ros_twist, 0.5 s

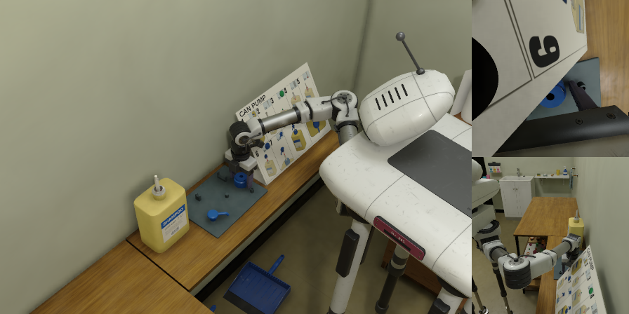R 668 85 27, 0 -1 -100, -99 -16 0, 70. Base. Camera -325 920 1377, 56 -46 -69, -64 -77 -1

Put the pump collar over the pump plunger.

twist: {linear: {x: 0.000, y: 0.000, z: -0.001}, angular: {x: 0.00, y: 0.00, z: 0.00}}
gripper: {position: 0.047}
cmd_vel: {linear: {x: 0.000, y: 0.000}, angular: {z: 0.000}}
